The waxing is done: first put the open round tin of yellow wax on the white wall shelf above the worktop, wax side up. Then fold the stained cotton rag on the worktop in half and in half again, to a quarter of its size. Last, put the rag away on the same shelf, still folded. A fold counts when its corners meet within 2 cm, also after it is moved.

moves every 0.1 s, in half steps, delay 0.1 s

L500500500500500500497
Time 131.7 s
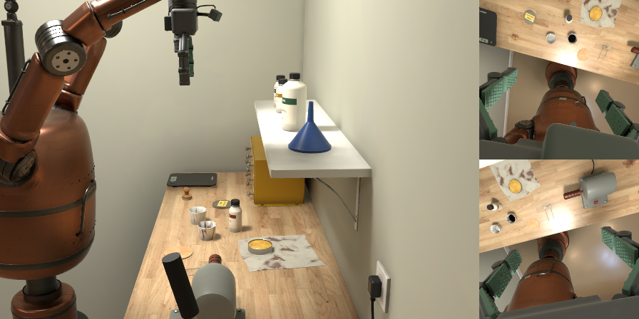C517 R466555608500600500502500400138e395531581 L452544710500600500502500400138e382521741

R504516506502498496500 L502510502500500498500
R511540513501496490496e493512456 L504528506500500494492e492502533
R520574523505494482500e485520429 L509552511499500490500e488508559
R526602532506492473493e479530411 L515574515501500488492e490516581
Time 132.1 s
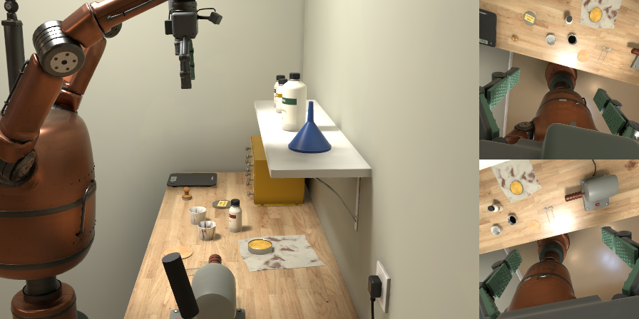C517 R468560610504600501503500400134e394532576 L453548710502600500502500400130e381522745

R533620538510490467500e477534405 L519588517501500486500e495524591
R535628542509488463500e477538409 L519592519501500484492e501532594
R535630540511488461500e478540415 L519594519499500482500e505540594
R535632540513486461495e480542425 L519592519499500482493e511548589
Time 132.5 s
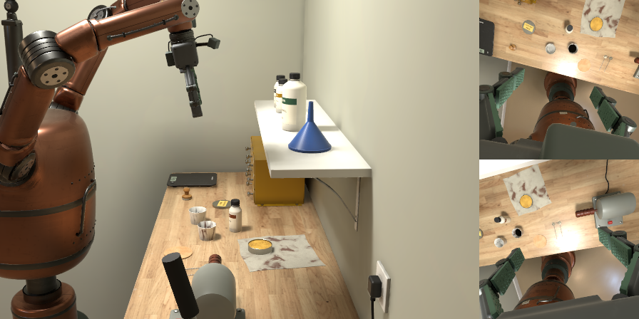C517 R474580616523597505509503400131e390537562 L456563713511599501502501400119e381526760

R535632538513484461500 L519594519499500482500e514552585
R537634537515482461495 L519592517499500482493e514552577
R539634533515482461500 L521594516499500484500
R536636531515480461500 L521592518499500484493
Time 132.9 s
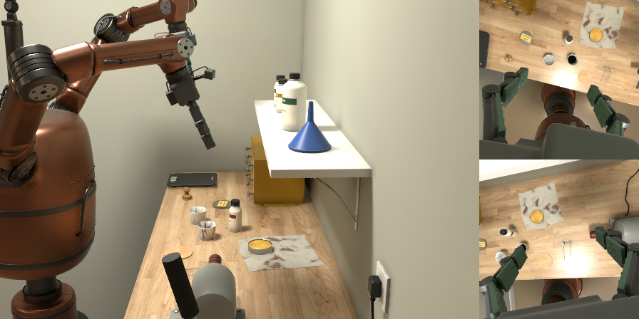C517 R480602622542589515519507402123e388545552 L459578716521598501502500400108e383534773

R536634531517480461500 L519594519501500484500
R536634529519478460495e513554459 L519594519501502484492
R538634529519476460500e522552470 L519594519501502482500
R540634527519476460496e533552480 L519594519499500484492
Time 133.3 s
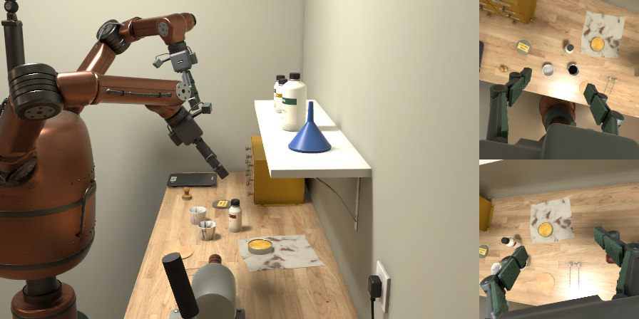C517 R486623627558576528533510406118e391553545 L463594719530595501502500400097e383539780

R540632529519480464500e548552496 L519592519499500484500
R539628535518484471500e564562503 L519590517499500484500e496522528
R539622545514492479497e581582510 L519588517501500484495e498520524
R542616559509502487500e598598523 L519590519501500484500e500520522
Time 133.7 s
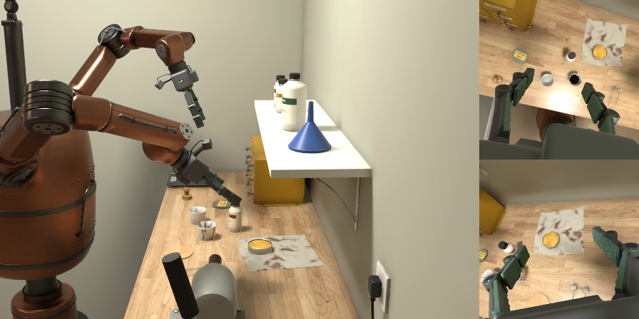C517 R492644632567562541544512411113e400563545 L466609722538592501502500400088e382543785

R548608573504516494497e610602546 L519592519501500484493e503522520
R551600587498528498500e620590581 L519594519499500484500e505524520
R551592596492536503500 L519592519499500482493e509522515
R550588601486542505500 L518594521499500484500e516532521
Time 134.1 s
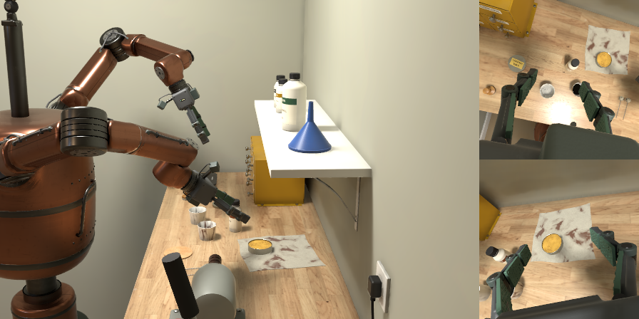C517 R500661645572561534534512407110e418577555 L470624725547588501502500400078e383547788

R546584601484544507495 L517590519501500484494e522538520
R539580595482542507500 L517586517501500484500e523538516
R532570584484538505500 L517574513501500486497e523528508
R523556566486530503500 L513560509499502488500e516518505
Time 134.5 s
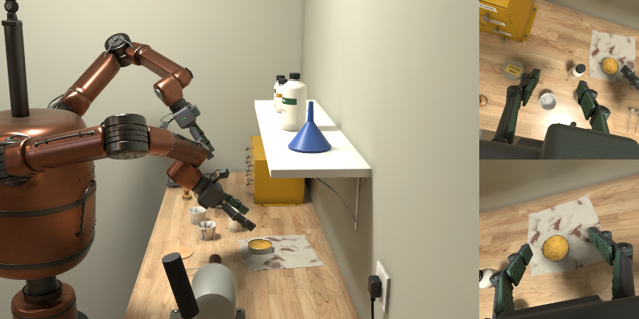C517 R506673659574565514514506401105e431584575 L472637727554584501502500400071e386551790

R513538545490522503500 L507540508
R508520523 L502522504500500496500
R503508510
hold
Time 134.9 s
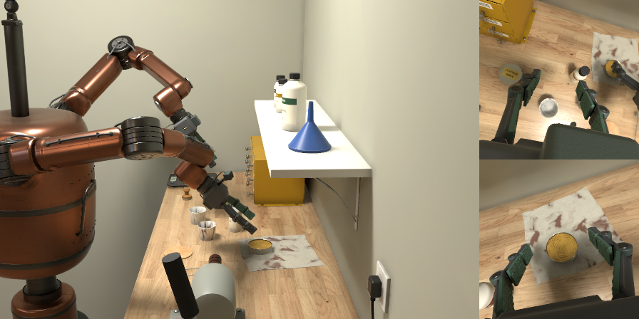C517 R509679667574567501502500400105e437590594 L474644729557582501502500400070e388554791

hold
hold
R510522501
R522544502
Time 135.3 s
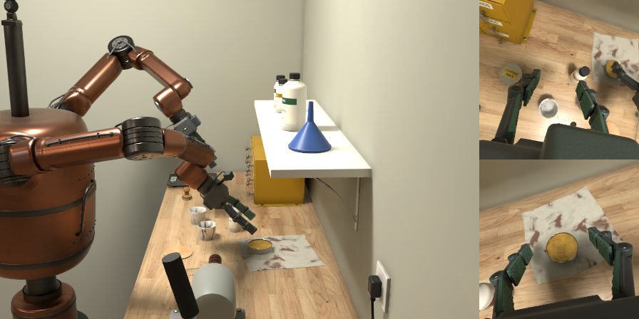C517 R509679667574567502502500400105e438590594 L474644729557582501502500400070e388554791

R530566504
R531570506
R524564504
R514554503
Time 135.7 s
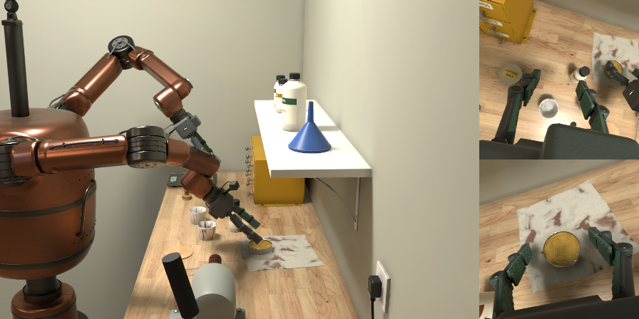C517 R514690668574567501502500400105e439598598 L474644729557582501502500400070e388554791

R506546502
R502540500
R500528500
hold
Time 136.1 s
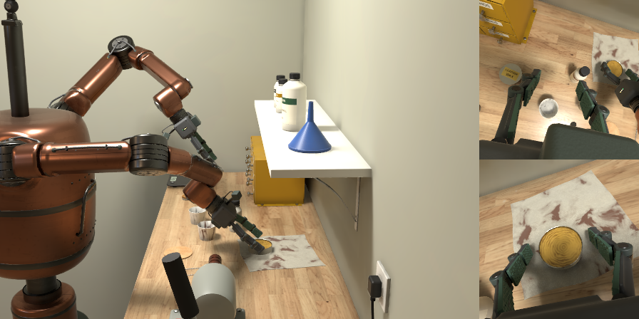C517 R515698668574567501502500400105e440604600 L474644729557582501502500400070e388554791

hold
R500500500500500500460
R500500500500500500460
R500500500500500500460
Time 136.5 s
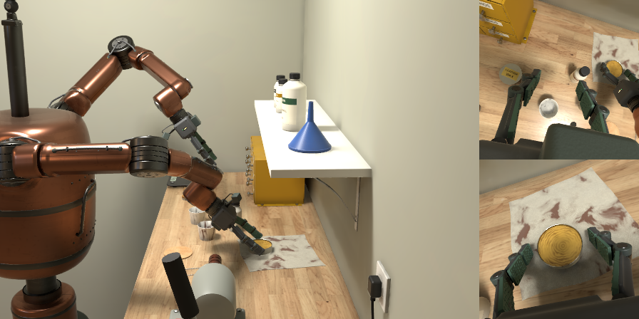C517 R515698668574567502502500400097e440604600 L474644729557582501502500400070e388554791

R498500500500500500460
R498498500500500500460
R498498498500500500460
R500498498500500500490
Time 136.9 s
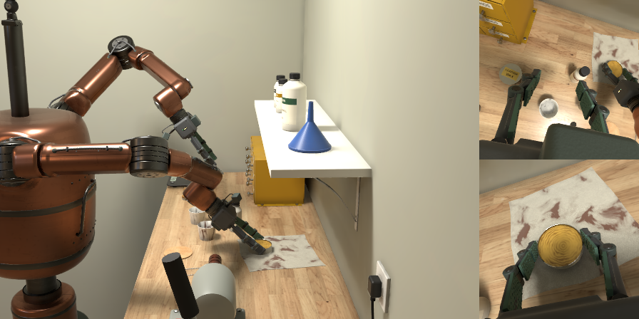C517 R515698668574567502502500400079e440604600 L474644729557582501502500400070e388554791

R500498498500500500490
R500498500500500500490
hold
hold
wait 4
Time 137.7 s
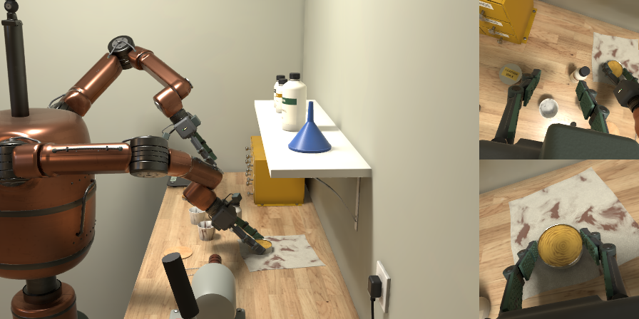C517 R515698668574567502502500400079e440604600 L474644729557582501502500400070e388554791

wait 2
R490472499
R482444499
R476412498
R471396494
R473384486
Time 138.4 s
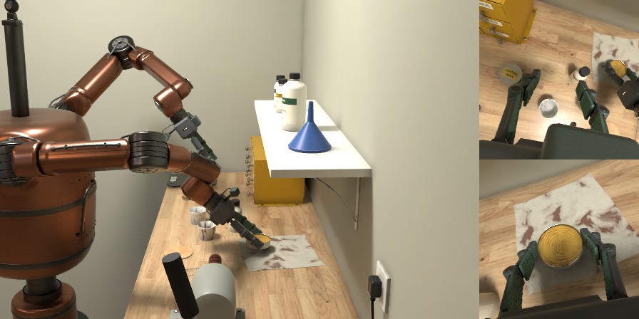C517 R512689668574567502502500400079e439596597 L474644729557582501502500400070e388554791

R476376478
R480370469
R479368463
R481368459
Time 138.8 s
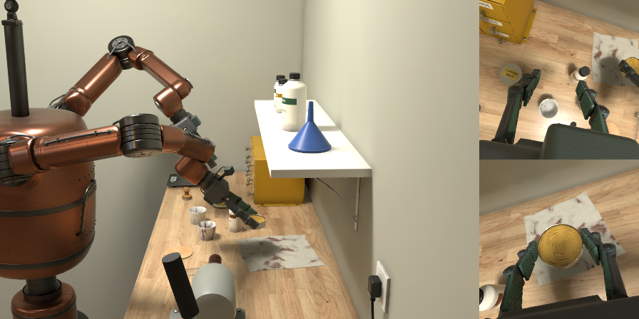C517 R509669664574567502502500400079e435582589 L474644729557582501502500400070e388554791

R483366457
R483366457
R483366455
R483366457
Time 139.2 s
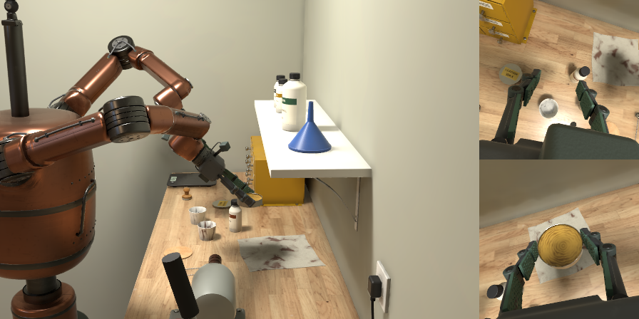C517 R506648657574567502502500400079e428570579 L474644729557582501502500400070e388554791

R483366457
R483366457
R483366457
R483368457e447450460
